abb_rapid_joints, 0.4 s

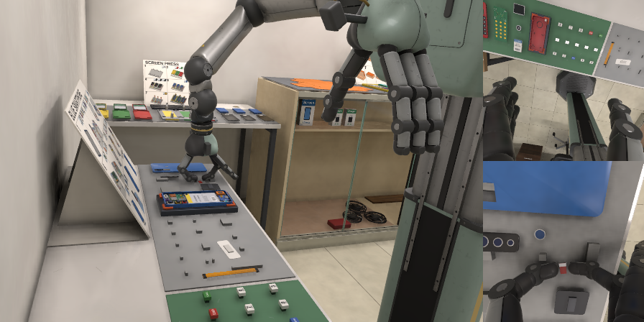R joints 73 75 -113 104 -56 -15 -63, 357 -460 865, -4 -5 -100, -100 1 4, 12, tips 0 -16 129, 23 100 132, 0 14 130, -23 101 130. L joints 138 40 -126 131 -65 25 -95, 408 197 1191, 0 0 -100, 0 -100 0, 126, tips 0 76 145, 23 -74 147, 0 -74 147, -23 -74 147. Torso joints 879. Base. Camera 769 556 1282, -45 -84 -30, -89 44 9
T_ROB_R: MoveAbsJ [73.3,74.8,-113.1,103.8,-56.0,-14.7,-63.1], vmax, fine, tool0;
T_ROB_R: g_MoveTo 11.9;
T_ROB_R: Set_thumb [0.0,-15.8,129.0];
T_ROB_R: Set_index [23.0,100.0,131.6];
T_ROB_R: Set_middle [0.0,13.8,130.1];
T_ROB_R: Set_ring [-23.0,101.4,130.3];
T_ROB_L: MoveAbsJ [137.6,40.3,-126.2,131.3,-65.3,24.5,-95.1], vmax, fine, tool0;
T_ROB_L: g_MoveTo 126.1;
T_ROB_L: Set_thumb [0.0,75.7,144.9];
T_ROB_L: Set_index [23.0,-74.1,146.5];
T_ROB_L: Set_middle [0.0,-74.1,146.5];
T_ROB_L: Set_ring [-23.0,-74.1,146.5];
Set_torso [879.0];
Set_base [0.0,0.0,0.0];

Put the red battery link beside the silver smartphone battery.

T_ROB_R: MoveAbsJ [73.2,74.4,-113.2,103.1,-56.0,-13.9,-63.4], vmax, fine, tool0;
T_ROB_R: g_MoveTo 3.1;
T_ROB_R: Set_thumb [0.0,-11.3,129.0];
T_ROB_R: Set_index [23.0,103.4,128.2];
T_ROB_R: Set_middle [0.0,10.3,131.1];
T_ROB_R: Set_ring [-23.0,102.7,129.2];
T_ROB_L: MoveAbsJ [137.6,40.2,-126.2,131.2,-65.3,24.6,-95.1], vmax, fine, tool0;
